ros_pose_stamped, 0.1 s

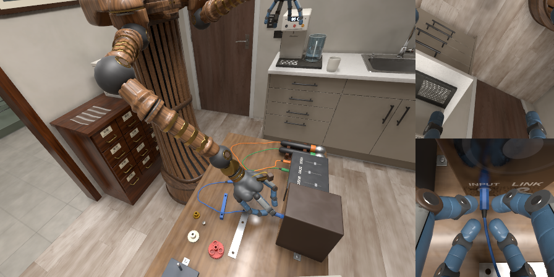R 870 -377 71, 64 16 -75, -35 -81 -47, 28, tips 0 -26 178, 26 0 178, 0 21 178, -21 0 178. L 470 567 528, 0 0 -100, 0 -100 0, 195, tips 0 110 179, 110 0 179, 0 -110 179, -110 0 179. Base. Camera 985 -786 754, -53 56 -63, 77 63 -10
right_pose: {position: {x: 0.8699, y: -0.3766, z: 0.0709}, orientation: {x: -0.901, y: 0.253, z: -0.306, w: 0.174}}
right_gripper: {position: 0.0277}
right_thumb: {thumb_x: 0.0000, thumb_y: -0.0260, thumb_z: 0.1784}
right_index: {index_x: 0.0258, index_y: -0.0002, index_z: 0.1782}
right_middle: {middle_x: 0.0005, middle_y: 0.0213, middle_z: 0.1781}
right_ring: {ring_x: -0.0212, ring_y: 0.0001, ring_z: 0.1780}
left_pose: {position: {x: 0.4700, y: 0.5674, z: 0.5276}, orientation: {x: -1.000, y: 0.000, z: 0.001, w: 0.001}}
left_gripper: {position: 0.1954}
left_thumb: {thumb_x: 0.0000, thumb_y: 0.1098, thumb_z: 0.1788}
left_index: {index_x: 0.1099, index_y: 0.0000, index_z: 0.1788}
left_middle: {middle_x: 0.0000, middle_y: -0.1099, middle_z: 0.1788}
left_ring: {ring_x: -0.1099, ring_y: 0.0000, ring_z: 0.1788}
base: {forward: 0.0000, left: 0.0000, turn_left: 0.000}

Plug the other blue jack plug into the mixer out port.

right_pose: {position: {x: 0.8480, y: -0.3783, z: 0.1038}, orientation: {x: -0.903, y: 0.249, z: -0.304, w: 0.175}}
right_gripper: {position: 0.0247}
right_thumb: {thumb_x: 0.0000, thumb_y: -0.0240, thumb_z: 0.1774}
right_index: {index_x: 0.0228, index_y: -0.0002, index_z: 0.1772}
right_middle: {middle_x: 0.0004, middle_y: 0.0183, middle_z: 0.1771}
right_ring: {ring_x: -0.0192, ring_y: 0.0001, ring_z: 0.1770}
left_pose: {position: {x: 0.4694, y: 0.5674, z: 0.5278}, orientation: {x: -1.000, y: 0.000, z: 0.000, w: 0.000}}
base: {forward: 0.0001, left: 0.0000, turn_left: 0.000}
